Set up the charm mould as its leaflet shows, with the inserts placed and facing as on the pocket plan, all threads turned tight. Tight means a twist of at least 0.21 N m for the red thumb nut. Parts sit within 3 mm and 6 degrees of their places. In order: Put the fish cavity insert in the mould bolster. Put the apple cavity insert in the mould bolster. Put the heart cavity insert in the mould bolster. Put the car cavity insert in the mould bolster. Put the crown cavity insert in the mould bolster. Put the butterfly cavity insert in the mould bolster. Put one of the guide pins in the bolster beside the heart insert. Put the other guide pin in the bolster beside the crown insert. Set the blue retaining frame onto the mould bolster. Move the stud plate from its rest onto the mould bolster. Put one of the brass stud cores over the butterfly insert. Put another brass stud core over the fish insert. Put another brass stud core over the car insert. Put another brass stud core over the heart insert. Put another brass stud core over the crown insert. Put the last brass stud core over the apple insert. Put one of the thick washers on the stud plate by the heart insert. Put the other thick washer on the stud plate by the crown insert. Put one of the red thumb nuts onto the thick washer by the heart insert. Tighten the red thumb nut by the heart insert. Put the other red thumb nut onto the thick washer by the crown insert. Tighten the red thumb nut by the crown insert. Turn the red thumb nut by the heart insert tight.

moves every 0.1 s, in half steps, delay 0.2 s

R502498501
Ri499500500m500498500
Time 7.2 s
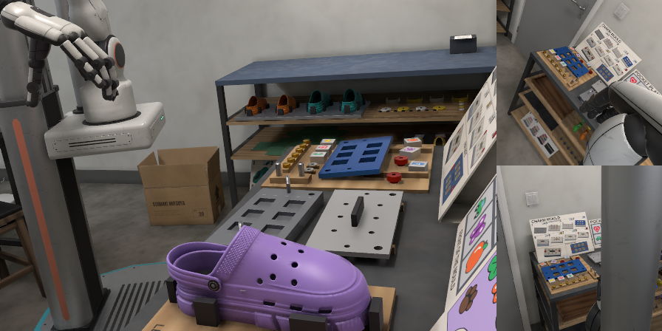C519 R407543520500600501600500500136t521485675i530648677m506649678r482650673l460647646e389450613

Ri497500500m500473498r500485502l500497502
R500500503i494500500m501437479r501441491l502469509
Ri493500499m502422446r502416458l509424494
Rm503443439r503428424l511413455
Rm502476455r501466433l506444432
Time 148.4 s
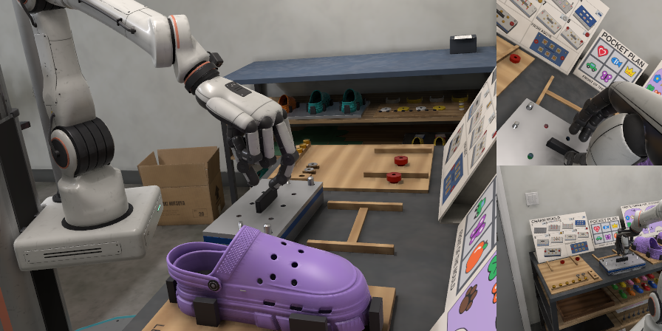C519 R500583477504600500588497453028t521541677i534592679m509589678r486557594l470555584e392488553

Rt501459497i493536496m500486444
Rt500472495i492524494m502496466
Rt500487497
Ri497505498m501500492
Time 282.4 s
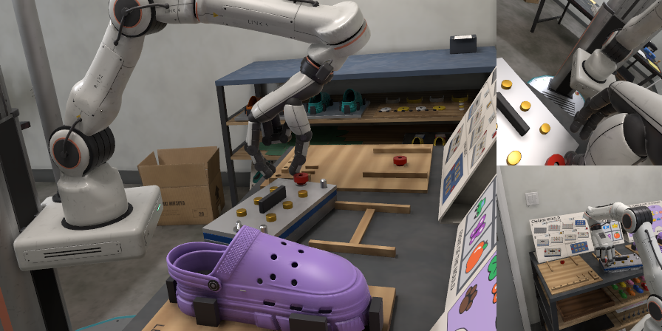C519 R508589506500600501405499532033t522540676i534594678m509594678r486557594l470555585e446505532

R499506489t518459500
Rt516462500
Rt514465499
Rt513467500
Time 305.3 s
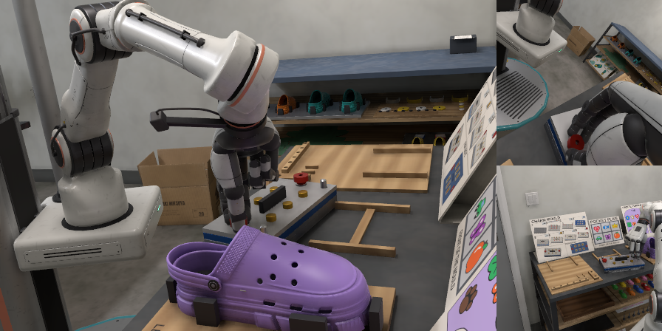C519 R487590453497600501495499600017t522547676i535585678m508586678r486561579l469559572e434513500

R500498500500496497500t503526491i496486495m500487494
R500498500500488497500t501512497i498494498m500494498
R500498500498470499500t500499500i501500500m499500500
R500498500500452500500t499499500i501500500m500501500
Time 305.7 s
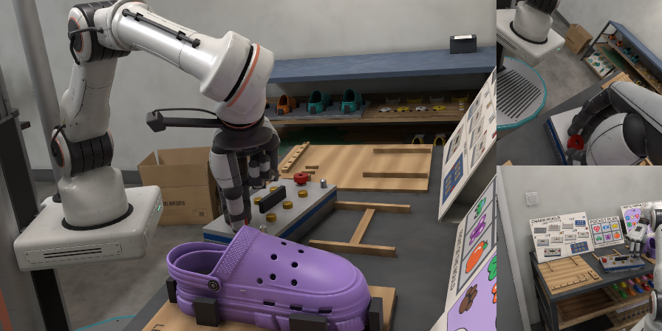C519 R487590453499600501494499600017t522547676i534586678m508586678r486561579l469559572e433512500

R502498501500438500500t499498500i500501500m500502500
R502500501499428502500t499498500i499502500
R500500503499416502500t499496500i499503500m500504500
R499500502499406502500t499494500i499507499m501507499r500498506l501498505
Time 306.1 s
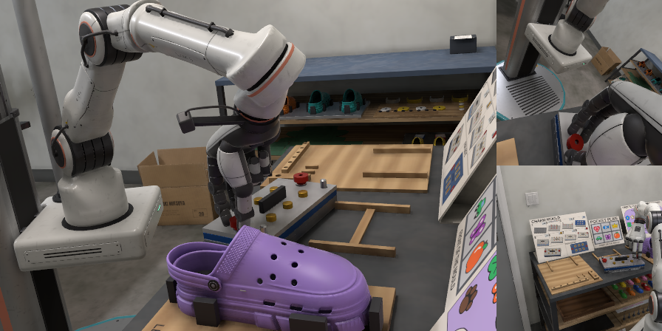C519 R488590452500600501451500587023t522544676i535589679m508588678r486561579l469559572e440515502

R497500503497398503500i499507499m501508499r500498505l500498504
R499498504497396503500i499504499m501504499r500497509l501497508
R499496504497392503500i499500500m501500500r500499506l500499504
R499496504497392503500i500498500r500500505
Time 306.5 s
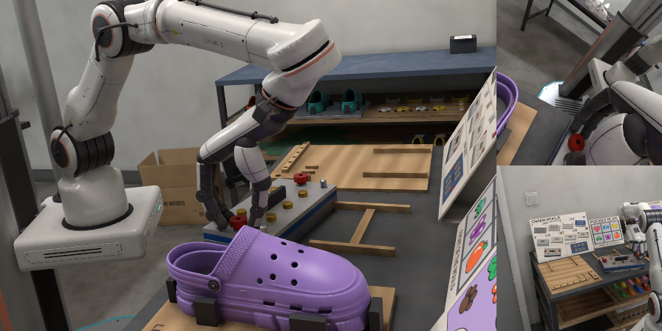C519 R488591453501600501408500540035t521539676i534596678m508595677r486559584l469557576e442512509

R499496504499394502500r500500503l501500502
R497496503497394500500r500500503l501500502
R497496503497394500500l501500502
R499496504498396499500r500499502l500500503
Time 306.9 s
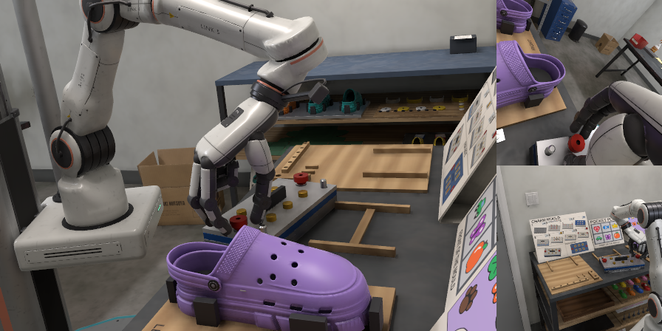C519 R488591453500600501408500462034t521539676i534594678m509594677r486558590l469556580e435501523

R499496504498400499500r500499502
R496494505497402497500
R495496503498406496500l501500501
R496496502498414496500
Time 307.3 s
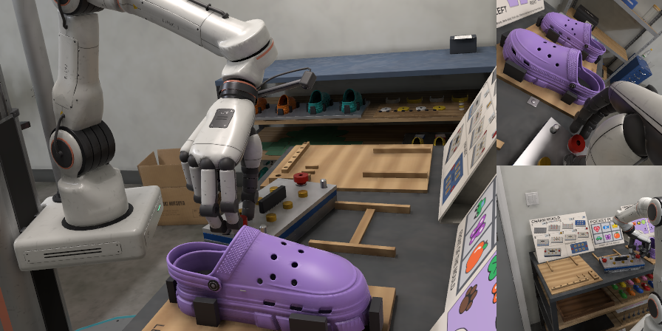C519 R488591453499600502461501408034t521539676i534594678m509594677r486557593l469556584e417491536

R496496502498424496500
R499496502498434499500
R497496500498442499500
R497498500498452496500
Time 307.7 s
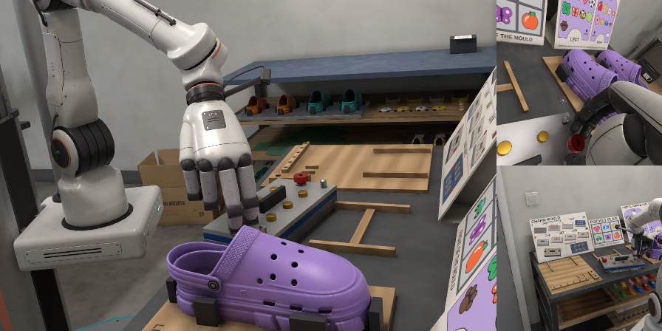C519 R487591454499600502522502402034t521539676i534594678m509594677r486557594l470556584e402488545

R497498500498458496500
R498498499500462497500
R497498497501462498500
R496498499501462498500
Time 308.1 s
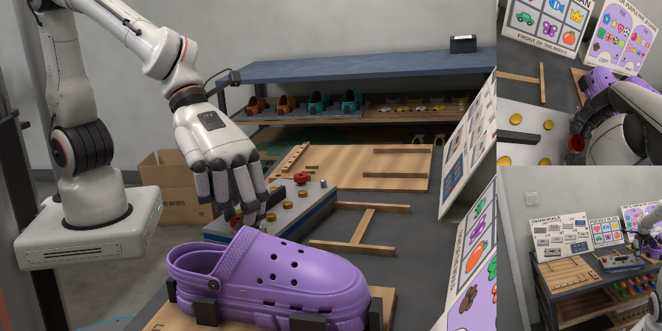C519 R487591454499600501555502417034t521539676i534594678m509594677r486557594l470556584e398488547

R497498500500462497500
R498500499500462497500
R498500499501460498500
R501500498501456498500
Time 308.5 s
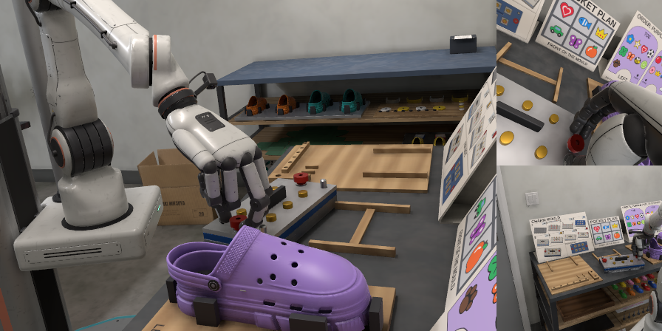C519 R487591454499600501579501438034t521539676i534594678m509594677r486557594l470556584e399488546

R501498498501452498500
R498498499501448498500
R498500499501442498500
R498502499503432500500
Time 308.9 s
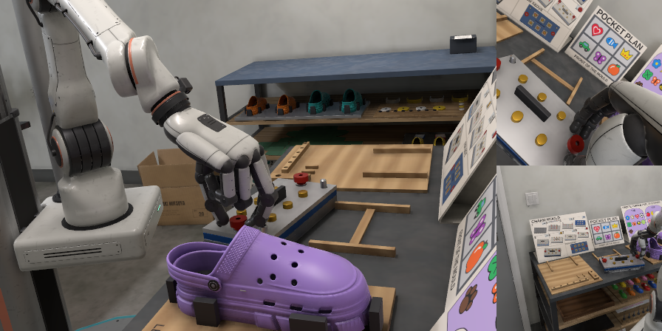C519 R487590454499600501594501466034t521539676i534594678m509594677r486557594l470556584e402488541

R500500497502422501500
R500500497503414500500
R500500497503406500500
R498502499503400503500
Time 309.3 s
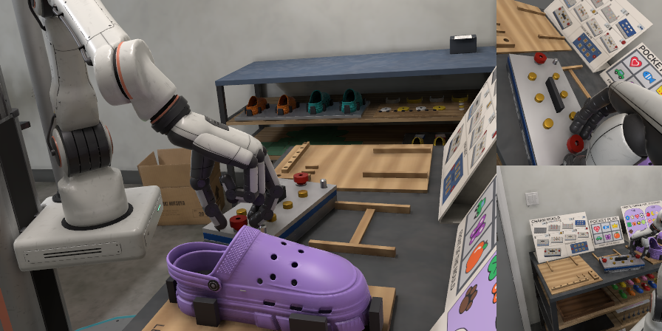C519 R487590453499600500598501519034t521539676i534594678m509594677r486557594l470556584e408491529

R500500500503406503500
R501500498505424504500
R500500500505450504500
R502502501503478503500
